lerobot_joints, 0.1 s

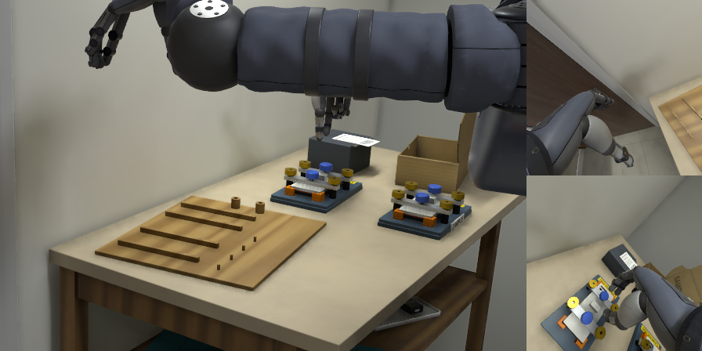R joints 42 76 -52 90 42 -86 100, 475 -602 142, 0 0 -100, 11 -99 0, 34, tips 15 22 124, 24 71 125, 6 71 125, -10 40 65, -22 39 59. L joints 86 13 -67 86 49 -97 62, 611 -3 357, 0 0 -100, -100 0 0, 96, tips 15 12 123, 21 -106 124, 4 -106 125, -13 -107 122, -28 -104 102. Torso joints 752. Base. Camera 72 1142 578, 28 -92 -29, -95 -30 6
{"right_j1.pos": 42.4, "right_j2.pos": 75.6, "right_j3.pos": -52.4, "right_j4.pos": 89.9, "right_j5.pos": 42.3, "right_j6.pos": -85.8, "right_j7.pos": 99.6, "right_grip.pos": 36, "right_thumb_x.pos": 15.0, "right_thumb_y.pos": 21.9, "right_thumb_z.pos": 124.0, "right_index_x.pos": 23.8, "right_index_y.pos": 71.1, "right_index_z.pos": 125.1, "right_middle_x.pos": 6.4, "right_middle_y.pos": 71.1, "right_middle_z.pos": 125.4, "right_ring_x.pos": -9.8, "right_ring_y.pos": 40.3, "right_ring_z.pos": 65.4, "right_little_x.pos": -21.7, "right_little_y.pos": 39.2, "right_little_z.pos": 59.3, "left_j1.pos": 86.1, "left_j2.pos": 12.5, "left_j3.pos": -66.8, "left_j4.pos": 85.9, "left_j5.pos": 49.2, "left_j6.pos": -97.0, "left_j7.pos": 62.4, "left_grip.pos": 100, "left_thumb_x.pos": 15.1, "left_thumb_y.pos": 12.0, "left_thumb_z.pos": 123.1, "left_index_x.pos": 21.1, "left_index_y.pos": -105.7, "left_index_z.pos": 124.2, "left_middle_x.pos": 4.0, "left_middle_y.pos": -106.2, "left_middle_z.pos": 125.3, "left_ring_x.pos": -12.5, "left_ring_y.pos": -106.9, "left_ring_z.pos": 121.6, "left_little_x.pos": -28.1, "left_little_y.pos": -104.4, "left_little_z.pos": 102.2, "t1.pos": 752.4, "forward.pos": 0.0, "left.pos": 0.0, "turn_left.pos": 0.0}

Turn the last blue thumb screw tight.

{"right_j1.pos": 41.6, "right_j2.pos": 80.9, "right_j3.pos": -51.4, "right_j4.pos": 88.4, "right_j5.pos": 45.7, "right_j6.pos": -77.1, "right_j7.pos": 89.0, "right_grip.pos": 36, "right_thumb_x.pos": 14.4, "right_thumb_y.pos": 22.1, "right_thumb_z.pos": 124.0, "right_index_x.pos": 23.1, "right_index_y.pos": 71.2, "right_index_z.pos": 125.0, "right_middle_x.pos": 6.3, "right_middle_y.pos": 71.0, "right_middle_z.pos": 125.3, "right_ring_x.pos": -9.9, "right_ring_y.pos": 40.3, "right_ring_z.pos": 65.4, "right_little_x.pos": -21.5, "right_little_y.pos": 39.3, "right_little_z.pos": 59.5, "left_j1.pos": 86.1, "left_j2.pos": 12.5, "left_j3.pos": -66.8, "left_j4.pos": 85.9, "left_j5.pos": 49.2, "left_j6.pos": -97.0, "left_j7.pos": 62.4, "left_grip.pos": 100, "left_thumb_x.pos": 15.1, "left_thumb_y.pos": 12.0, "left_thumb_z.pos": 123.1, "left_index_x.pos": 21.1, "left_index_y.pos": -105.7, "left_index_z.pos": 124.2, "left_middle_x.pos": 4.0, "left_middle_y.pos": -106.2, "left_middle_z.pos": 125.3, "left_ring_x.pos": -12.5, "left_ring_y.pos": -106.9, "left_ring_z.pos": 121.5, "left_little_x.pos": -28.1, "left_little_y.pos": -104.4, "left_little_z.pos": 102.2, "t1.pos": 752.4, "forward.pos": -0.1, "left.pos": 0.0, "turn_left.pos": 0.0}
